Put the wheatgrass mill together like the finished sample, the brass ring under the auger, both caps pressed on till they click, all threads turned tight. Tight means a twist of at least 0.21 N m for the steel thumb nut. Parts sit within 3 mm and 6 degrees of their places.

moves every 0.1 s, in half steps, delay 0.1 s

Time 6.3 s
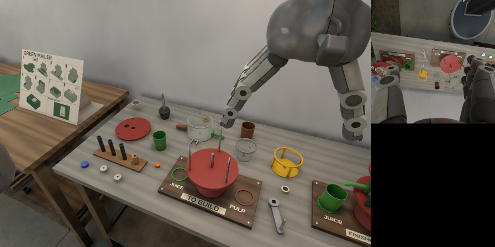C537 R537555323500600500406500535152t500408676i530590678m500590678r470590678e445477357

hold
R499500501500498500500
R496500501500494500500
R487500507500482500500
R476500513500466500500
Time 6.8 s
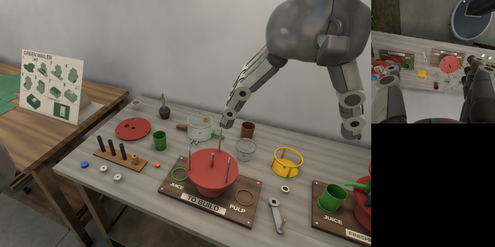C537 R536555324500600500404500529152t500408676i530590678m500590678r470590678e443476357

R466498517501452499500
R458498520503440500500
R453498524501432501500
R453500524501430501500
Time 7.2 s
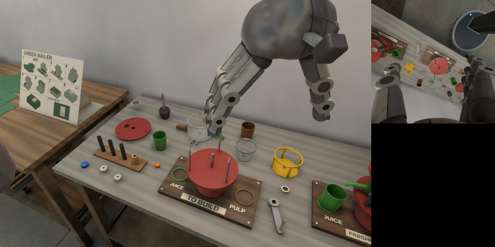C537 R528555328500600501401500485152t500408676i530590678m500590678r470590678e434467354

R453500524501432501500
R453498524501432501500
R452498526501430501500
R452500526501432501500
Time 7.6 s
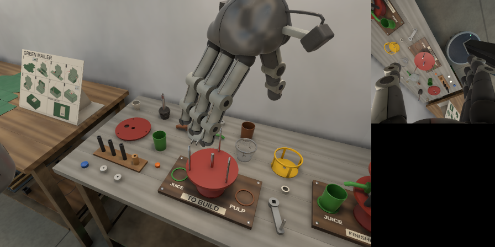C537 R517555334499600502423500436152t500408676i530590678m500590678r470590678e424458348

R453500524500432503500
R453500524500432503500
R453500524500430503500
R453498524500432503500
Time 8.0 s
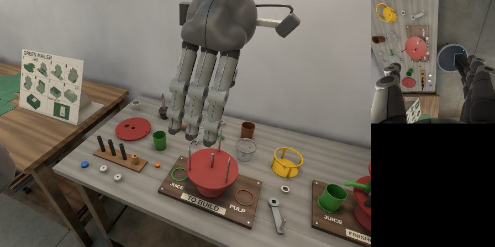C537 R507555339497600501466500406152t500408676i530590678m500590678r470590678e416452341

R452498526500432503500
R453500524500432503500
R453500524500430503500
R453500527500430503500
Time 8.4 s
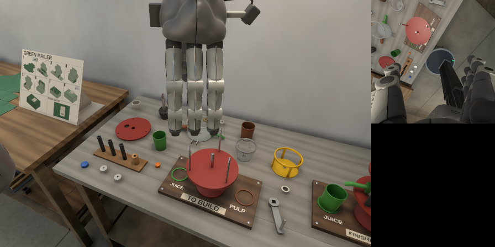C537 R498555344496600499512500401152t500408676i530590678m500590678r470590678e411449336

R452500526500432503500
R452500526500432503500
R452500526500430503500
R453500524499432501500
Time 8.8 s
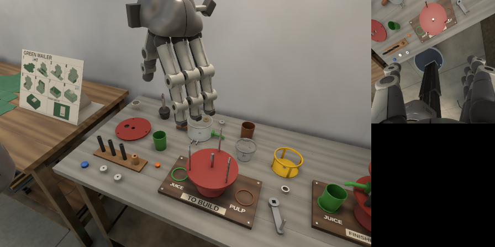C537 R486555350496600496567500426152t500408676i530590678m500590678r470590678e403445327

R453500524499432501500
R452498526499432501500
R452500526497432503500
R452500526497432503500
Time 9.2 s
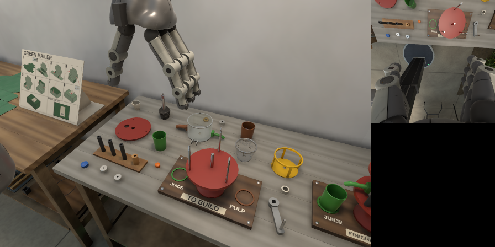C537 R477555355498600493593499463152t500408676i530590678m500590678r470590678e399443322

R452500526499430501500
R452500523499430501500
R452500523499432501500
R452500526499432499500
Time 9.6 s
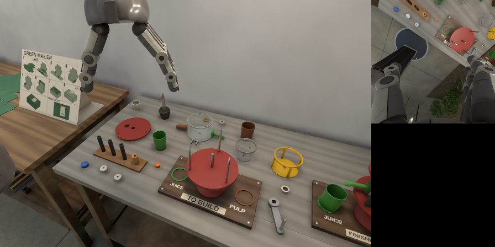C537 R466555360502600491599500517152t500408676i530590678m500590678r470590678e394442315

R452500526499432499500
R452498523499432501500
R453500524499430501500
R453500524499432499500
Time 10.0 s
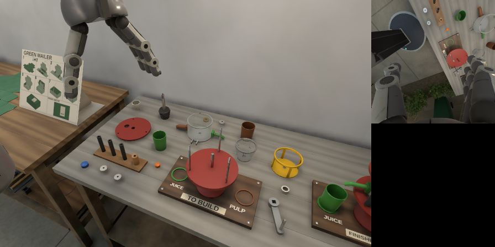C537 R456555366507599492576500565152t500408676i530590678m500590678r470590678e390442308

R452500526499432499500
R453500527500432500500
R459500533500432500500
R466500540500432500500
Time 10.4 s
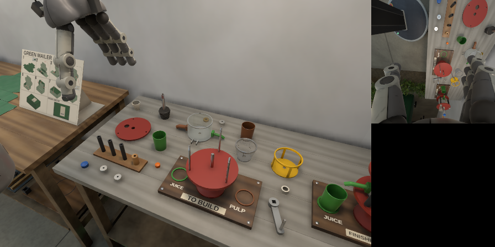C537 R444555373512599497526500597152t500408676i530590678m500590678r470590678e388442301

R466500545500432500500
R465500547500430500500
R462500541501430499500
R456500533501432499500
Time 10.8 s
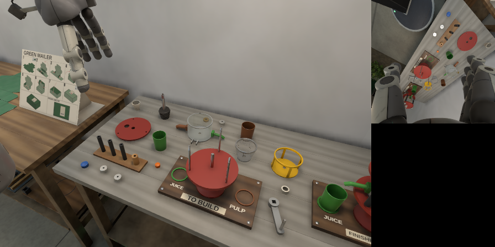C537 R437555383512599503473500596152t500408676i530590678m500590678r470590678e389442301

R449500523501432499500
R446500514501430499500
R445502507501430499500e513506465
R445506504503432500500
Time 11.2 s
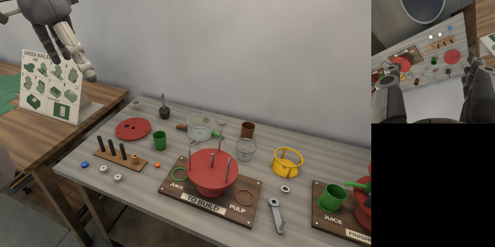C537 R426555386511599509432501574152t500408676i530590678m500590678r470590678e390443298

R451522502501442501500
R460542500501452501500
R473556499500468500500
R487560499500484500500
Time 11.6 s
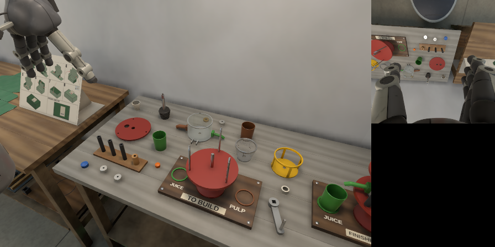C537 R416562387506599514408500539152t500408676i530590678m500590678r470590678e392443294

R496548499501494501500
R499528499
R500512497
hold
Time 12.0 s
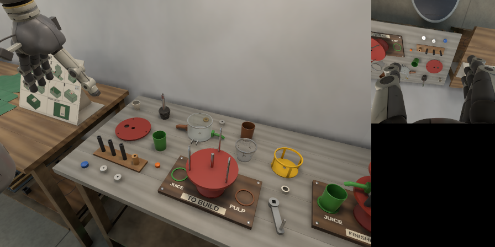C537 R415571387505599514406500535152t500408676i530590678m500590678r470590678e392442301

hold
hold
B500500498
B500500491
B500500482
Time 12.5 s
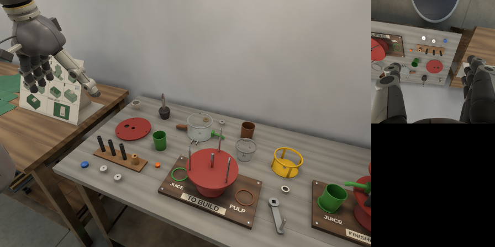C537 R415571386505599514407500535152t500408676i530590678m500590678r470590678e392442301

B500500472
B500500464
B500500456
R503500500 B500500449
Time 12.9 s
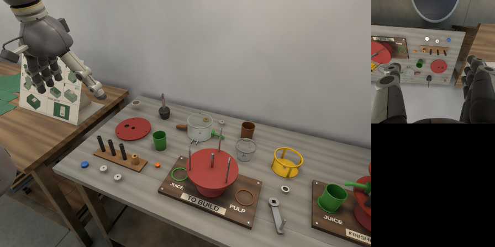C537 R422571384506599514410500543152t500408676i530590678m500590678r470590678e392442300

B500500442
B500500436
B500500431
B500500427
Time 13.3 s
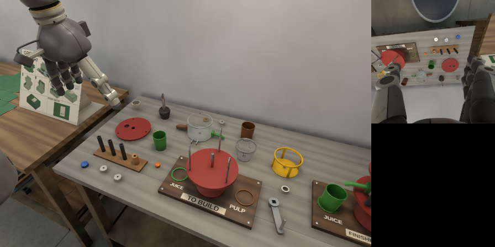C537 R437571375508599512418500558152t500408676i530590678m500590678r470590678e393442298

B500500423
B500500421
B500500420
B500500419
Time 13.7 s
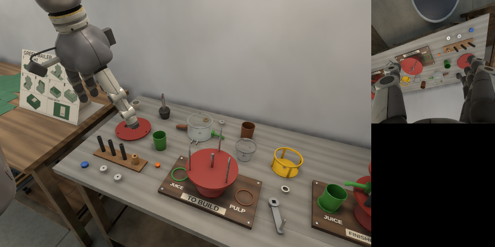C537 R454571360511599510434500575152t500408676i530590678m500590678r470590678e393442295

B500500420
B500500421
B500500424
B500500427
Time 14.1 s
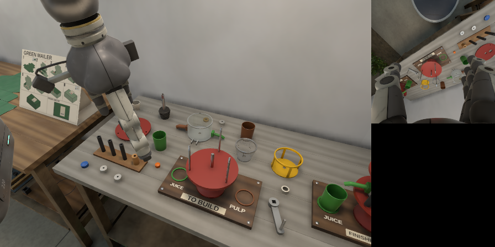C537 R469571337513599507457500590152t500408676i530590678m500590678r470590678e392442291

B500500431
B500500437
B500500444
B500500451
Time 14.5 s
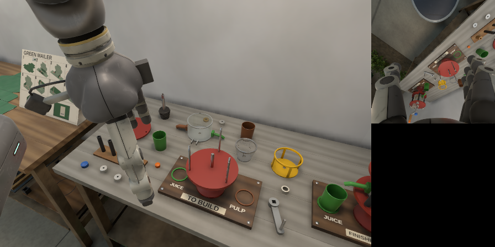C537 R475571319515599504476500597152t500408676i530590678m500590678r470590678e391442289

B500500458
B500500465
R499500501 B500500474
B500500483
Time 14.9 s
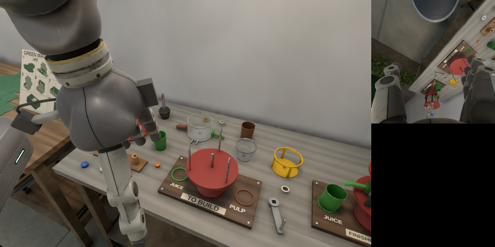C537 R477571307515599502488500599152t500408676i530590678m500590678r470590678e390442288

B500500492
B506500498
B520500501
B536500501
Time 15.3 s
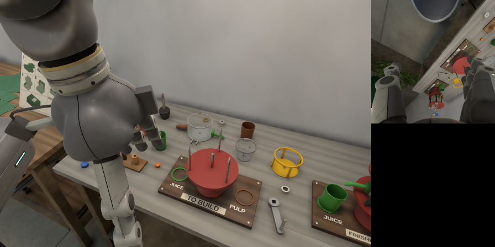C537 R478571305515599502490500600152t500408676i530590678m500590678r470590678e391442288

B545500501
R507502501 B545500501
B536500501
B521500500
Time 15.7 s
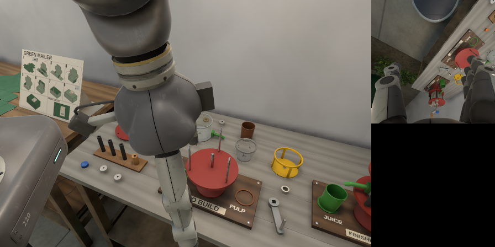C537 R496571307515599502490500600152t500408676i530590678m500590678r470590678e409442290

B506500503
B499500511
B498500522
B500500533
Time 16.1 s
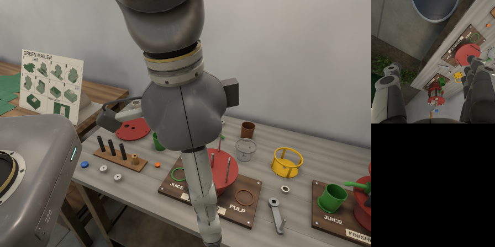C537 R501571309515599502489500599152t500408676i530590678m500590678r470590678e414442290

B500500544
R499500501 B500500554
B500500562
R499500501 B500500568
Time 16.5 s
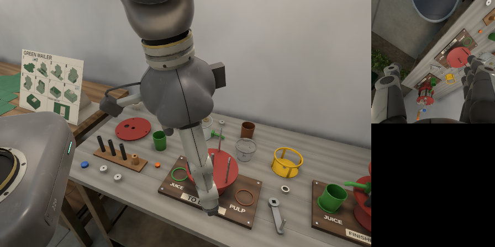C537 R498571323514599504474500597152t500408676i530590678m500590678r470590678e415442292

B500500573
B500500575
R499498501500498500500 B500500577
B500500577
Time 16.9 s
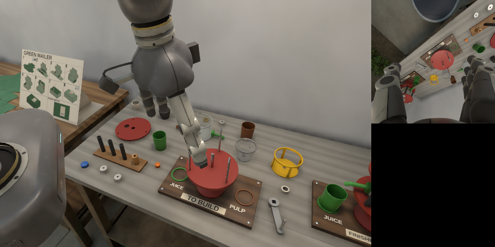C537 R491571341513599507456500590152t500408676i530590678m500590678r470590678e416442294

B500500575
B500500570
B500500565
B500500558
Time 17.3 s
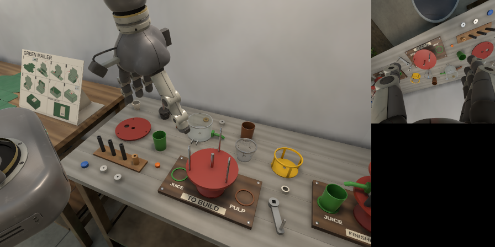C537 R479571360511599510436500577152t500408676i530590678m500590678r470590678e416442297

R501500499 B500500550
B500500539
R501500499 B500500529
R501500499500502500500 B500500517
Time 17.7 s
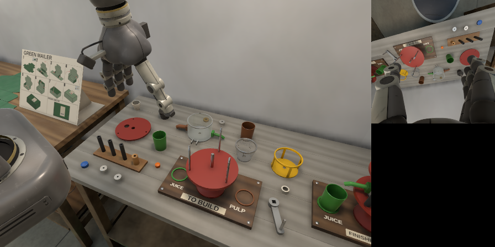C537 R468571371510599511425500566152t500408676i530590678m500590678r470590678e416442299

R501500499
hold
hold
hold
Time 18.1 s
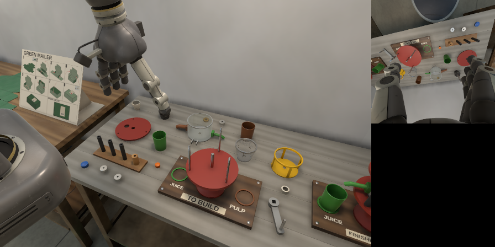C537 R466571373510599512423500564152t500408676i530590678m500590678r470590678e416442299

hold
Ri500501500r500501500
Ri500507497r500507497
Ri500517491r500517491
Ri500522487r500522487
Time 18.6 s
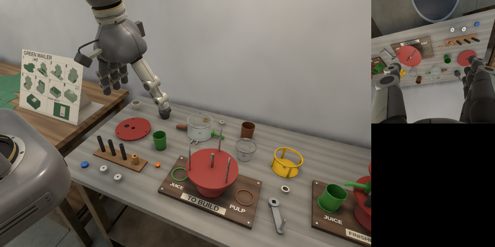C537 R466571373510599512423500564152t500408676i530594677m500590678r470594677e416442299

Ri500517490r500517490
Ri500516489r500516489
Ri500511492r500511492
Ri500510492r500510492
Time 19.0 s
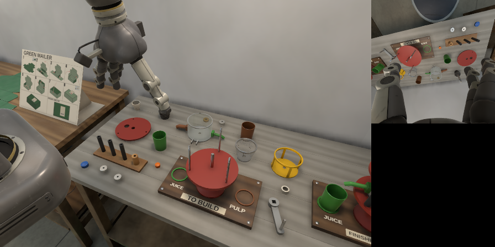C537 R466571373510599512423500564152t500407676i530617663m500590678r470617663e416442299

hold
hold
R500506500e500506500
R500516500e500516500
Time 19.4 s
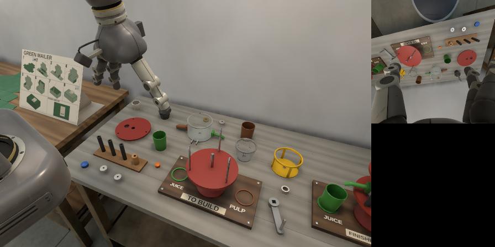C537 R466571373510599512423500564152t500407676i530625657m500590678r470625657e416443299

R500528500e500528500
R500538500e500538500
R500546500e500542503
R500552500e501542510
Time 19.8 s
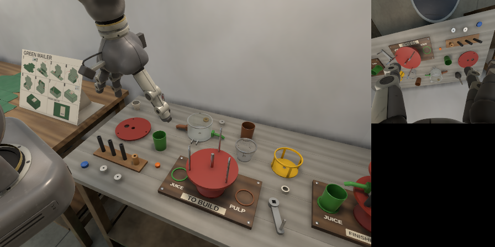C537 R466578373509599512423500564152t500407676i530625657m500590678r470625657e416448300

R500548500e501540507
R500542500e500540500
R501538499e500540497
R501536499e500540497
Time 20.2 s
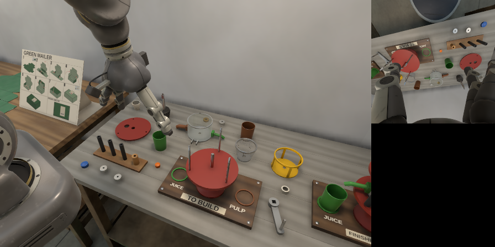C537 R466590373510599512423500564152t500407676i530625657m500590678r470625657e417459301

R500538500e500540500
R499538501e500540500
R500540500e500540500
R500542500e500540500
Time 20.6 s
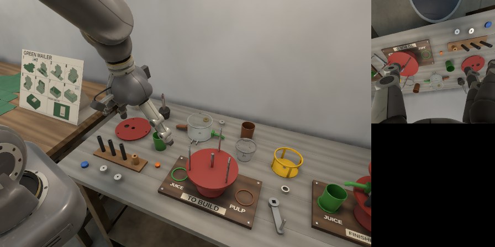C537 R466597373510599512423500564152t500407676i530625657m500590678r470625657e417466301

R500538500e500540497
R500538500e500540497
R500538500e499540499
R500542500e500540500
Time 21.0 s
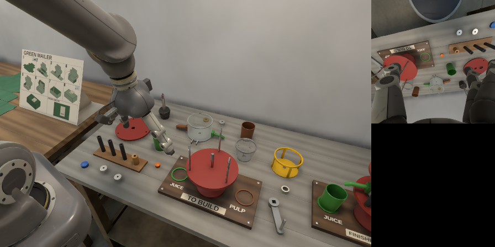C537 R466606373510599512423500564152t500407676i530625657m500590678r470625657e417475301

R500540500e500540500
R500540500e500540500
R500540500e500540500
R500538500e500540497
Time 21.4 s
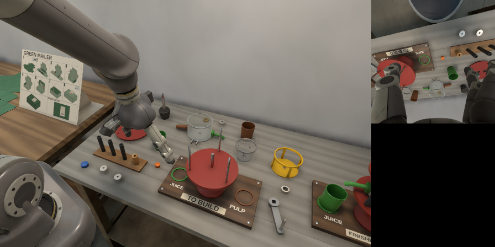C537 R466615373510599512423500564152t500407676i530625657m500590678r470625657e417484301

R500530500e497542492
R500520500e497534489
Re499518493
R500502500
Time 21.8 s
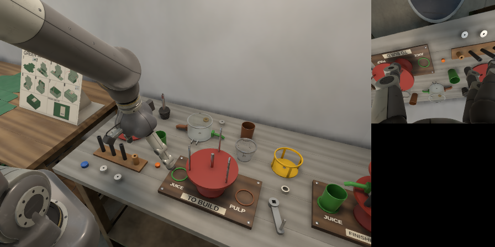C537 R466621373510599512423500564152t500407676i530625657m500590678r470625657e416492299

hold
hold
hold
R501502504500502500500t500502500m500498500
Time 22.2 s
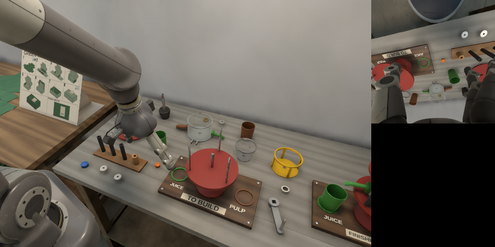C537 R466621373510599512423500564152t500407676i530625657m500590678r470625657e416493299

R501500516500508500500t500511500m500489500
R503500540499518501500t500512500m500488500
R504502564500530503500t500510499m500489499
R506502588500542503500t500508499m500490499
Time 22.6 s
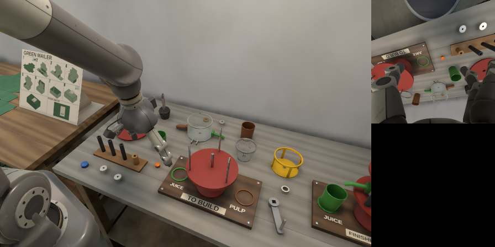C537 R467621379510599510430500572137t500418677i530625657m500579679r470625657e417492304

R503500602500550503500t500507500m500489500
R503500613500554503500t500507500m500488500
R505504615501556504500t500507500m500488500
R506514610503554503500t500507500m500488500
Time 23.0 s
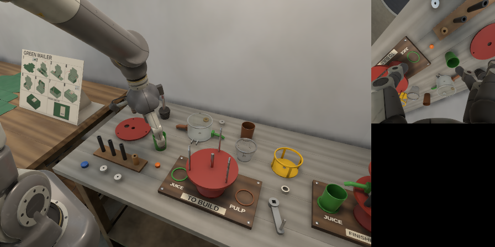C537 R468621402511599505463499593115t500426676i530625657m500565678r470625657e420494326

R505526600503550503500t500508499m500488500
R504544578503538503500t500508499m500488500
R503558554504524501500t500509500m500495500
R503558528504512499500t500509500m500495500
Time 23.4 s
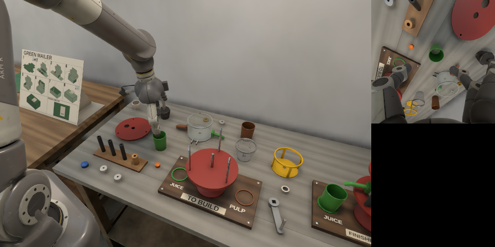C537 R469631422510600502498498600090t500436676i530625657m500550678r470625657e422503353

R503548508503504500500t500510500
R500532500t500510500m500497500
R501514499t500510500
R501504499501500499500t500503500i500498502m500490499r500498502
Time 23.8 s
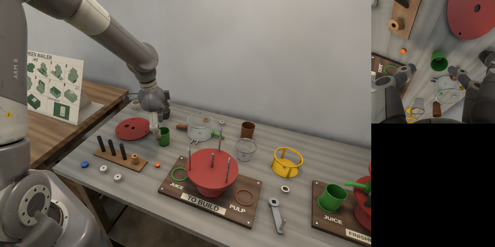C537 R469638424510600503500497600077t500447676i530625657m500547678r470625657e423505358

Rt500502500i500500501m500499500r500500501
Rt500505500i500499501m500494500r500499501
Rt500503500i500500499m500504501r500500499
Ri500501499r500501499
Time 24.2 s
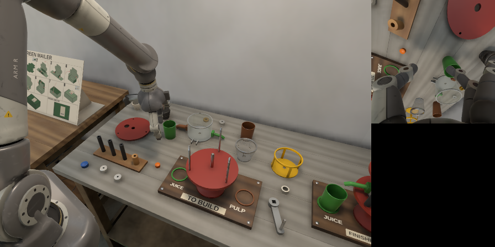C537 R469638424510599503500497600068t500451676i530622659m500542678r470622659e423505358

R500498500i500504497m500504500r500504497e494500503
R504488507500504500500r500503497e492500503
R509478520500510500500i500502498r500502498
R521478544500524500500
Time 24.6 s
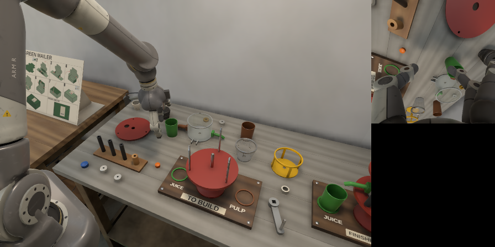C537 R470636426510599503504497600072t500451676i530625657m500546678r470624657e422505358

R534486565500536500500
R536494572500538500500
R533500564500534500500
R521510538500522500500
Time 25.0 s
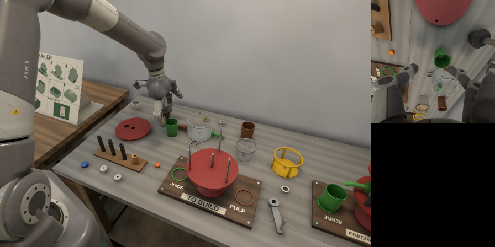C537 R476634438510599500528497596072t500451676i530625657m500546678r470625657e422511367

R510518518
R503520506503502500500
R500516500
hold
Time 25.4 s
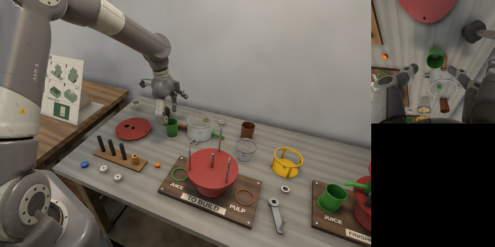C537 R479638442510599499535497594072t500451676i530625657m500546678r470625657e424517373

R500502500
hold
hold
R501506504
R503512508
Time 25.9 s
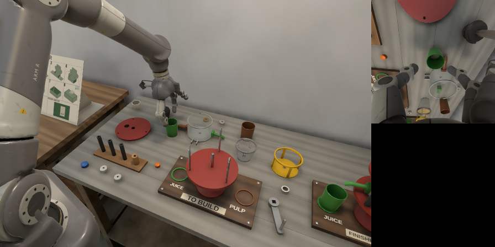C537 R479638442510599500535497594072t500451676i530625657m500546678r470625657e424517374

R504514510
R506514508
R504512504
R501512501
